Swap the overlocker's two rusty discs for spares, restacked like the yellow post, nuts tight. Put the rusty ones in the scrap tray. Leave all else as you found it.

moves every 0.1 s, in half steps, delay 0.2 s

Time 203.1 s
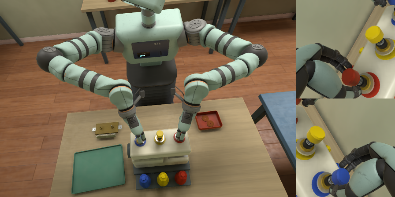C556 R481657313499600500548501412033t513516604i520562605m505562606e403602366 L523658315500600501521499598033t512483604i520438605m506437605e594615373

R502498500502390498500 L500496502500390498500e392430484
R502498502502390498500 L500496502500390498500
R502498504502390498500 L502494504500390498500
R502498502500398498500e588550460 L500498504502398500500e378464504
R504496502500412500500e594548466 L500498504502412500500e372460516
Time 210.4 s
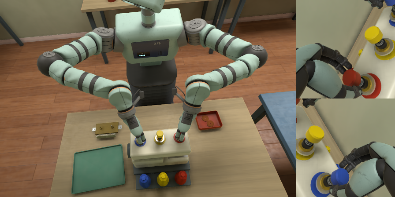C556 R481657312500600500539500408033t512516604i520562605m506562605e404604365 L523658314500600500535500594034t513484605i520438606m505438605e596617374

hold
hold
Rt500501500m500499500 Lt500499500i500502500m500501500
Rt500505500i500496500m500495500 Lt500495500i500506500m500505500
Li500506500m500505500
Rt500505500i500495500m500495500 Lt499495500i500506500m500505500
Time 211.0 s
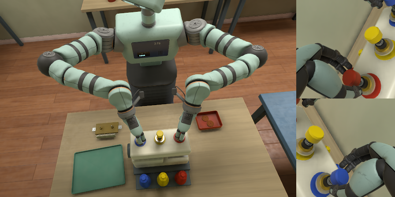C556 R481657312500600500539500408031t512517604i520561605m506561605e404604365 L523658315500600500535500593031t513483605i520440606m505439605e596617374

Rt500499500i500495500m500495500 Lt499498500i500506500m500505500
Rm500495500 Lt500501500i500507500m500505500
Ri500495500m500500499 Li500501500m500506500
R500498504t501505499i500499499m500498498 Lt500494499i499504499m500502499
Rt501513498i499496499m499495498 Lt501486497i499506498m500503498
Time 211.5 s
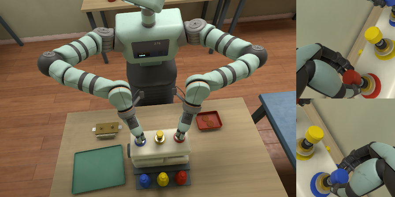C556 R481657312500600500539500408024t512518605i520555605m506555606e404604365 L523658314500600500535500594023t513481605i520446606m505446606e595617374

Rt502517496i499494498m499492498 Lt501480494i499510496m500506496
Rt501512497i499494498m499493498 Lt501483495i499509497m500506497
Ri499493498 Lt501483495i498510497m500507497
R500498502500502500500m500493497 Lm500508497
R500498504500530500500t502512497e524480496 L500496502500530500500t500482495i498511497
R500498504500572500500 L500498502500574500500
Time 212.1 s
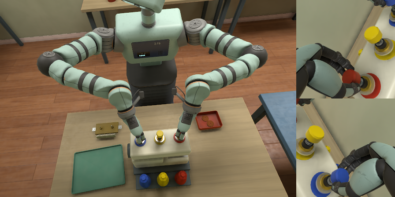C556 R481657312500600500539500408020t512522604i520555605m505555605e404604365 L523658315500600500535500594020t514478604i520446606m505446605e596617374

R502498504500598502500t502514496i499493498m500491497 L502498502500598500500
R500496502500606502500t504515496i499493498m499489496 L500498504500604500500i498512496
R496496504498580500500t507516496m499488496 L498498506500580502500t494483495i498514496
R494496506498538502500t510516496 L496496506500538502500
Rt512516496 Lt489485495
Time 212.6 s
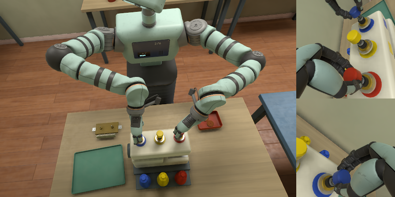C556 R481658312500600500468501405018t506523603i520552604m506556605e423593363 L523658314500600500588500547018t520476604i519443606m505447605e596627373

Rm498487495
R496496504500500500500 L496496506500500500500t487485495i499516495m500505498
hold
R496496506t513516496
hold
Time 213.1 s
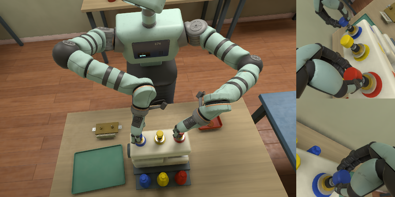C556 R481658312500600500460500408018t507523604i520552604m506557605e424592363 L523658314499600500592501539018t520476604i519443606m504448605e595627373

hold
R494496506t508509498i499497499m499492497 L498496506500502498500t494491498i500508498m501502499
Rt500501500i500499500m500499500 L498496508t499499500i500501500m500501500
R494496506t499499500i500501500m500501500 L496498508500502498500t500501500i500499500m500499500
Rt500499500i500502500m500502500 L496498508t500502500i500499500m500498500
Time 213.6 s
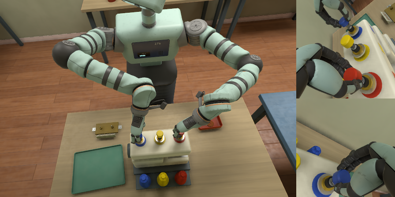C556 R481658312500600500460500408019t507523604i520552604m506557606e424592363 L523658314499600500592501539019t520477604i519443606m504448605e595627373

Rt501498500i500502500m500502500 Lt499502500i500498500m500497500
Rt501497500i500503500m500502500 Lt499503500i500498500m500497500
Rt502492500i500510500m499507499 Lt497508500i500493499m500489500
R494494504t504487500i499518500m499512499 L494494506t495513500i500487498m501481500
R496484504t504484500i499525499m499515499 L496480504t495517500i501485498m502474499
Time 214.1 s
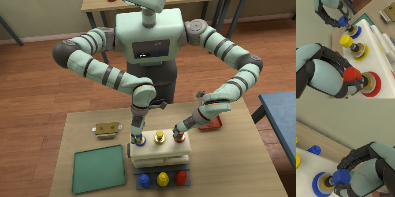C556 R481657312500600500460500409024t507521604i521555605m506560606e424592363 L523658314500600500592500539024t520479605i519440607m504446605e595627373

R498470502t504488500i499515500m500510500 L500464502t495512500i501489499m501485500
R496456504500492500500i499505500 L502448504500490500500i501495500m501494500
R494450510500482500500 L504434508500478500500m500501501
R486450518500472500500 L508428516500470498500
R478452526500468500500 L512428526500466500500
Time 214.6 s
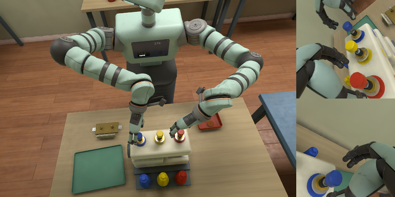C556 R480652313500600500462500408059t512504604i520578605m505575605e422590365 L523651315500600500591500541060t514496605i520424605m505422605e595623373

R472456532500466500500 L520436538500464500500m500501500
R470462536500466500500 L530446548500462500500
R470466538502466500500 L538462556500464500500
R468468538502466500500 L542476560500464500500
R466472540502466500500 L542494560500464500500
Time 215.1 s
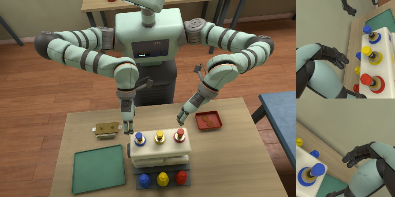C556 R474639320500600499494499400059t512503604i520576605m505575605e404588373 L529633324500600500570500571060t513497605i520424605m505424605e604608384

R464478542500466500500 L538508556502468500500
R464484540500468500500 L526516540502476500500
R468490536502470500500 L512518522502482498500
R478502526502476500500 L504512510
R488508516502486500500
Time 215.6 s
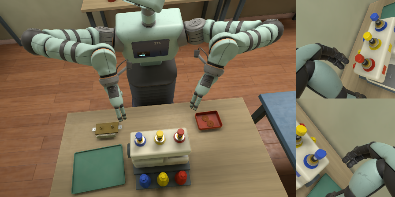C556 R464633331500600499526499403059t512503604i520576605m505575605e387593383 L539634337500600499547501588060t513497605i520424605m505424605e612605396

R494506508502494500500 L502498502500500500500
R500500504500498500500 L502496502
hold
hold
hold
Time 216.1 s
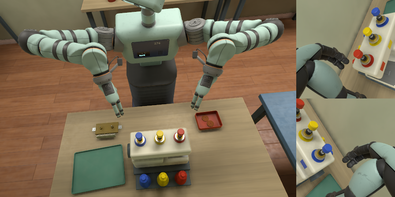C556 R462635334500600500536500407059t512503604i520576605m505575605e385594385 L539635338500600500545500589060t513497605i520424605m505424605e613605396

hold
R498496500 L498496502
L498496502
hold
hold
hold
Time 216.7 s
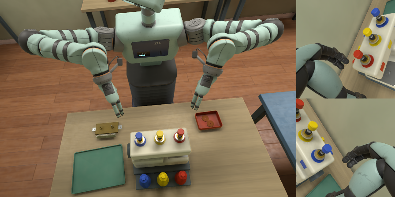C556 R462635334500600500535500406059t512503604i520576605m505575605e385594385 L539635338500600500545500589060t513497605i520424605m505424605e612605396

hold
hold
hold
hold
hold
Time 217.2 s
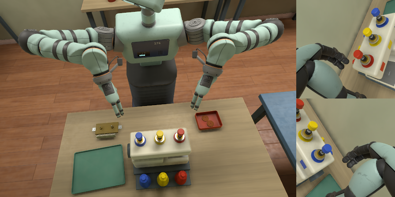C556 R462635334500600500535500406059t512503604i520576605m505575605e385594385 L539635338500600500545500589060t513497605i520424605m505424605e612605396

hold
hold
hold
hold
hold
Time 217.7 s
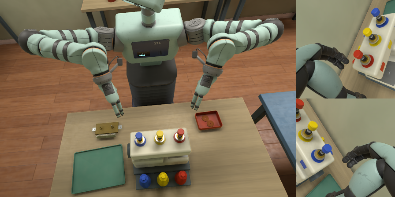C556 R462635334500600500535500406059t512503604i520576605m505575605e385594385 L539635338500600500545500589060t513497605i520424605m505424605e612605396

done
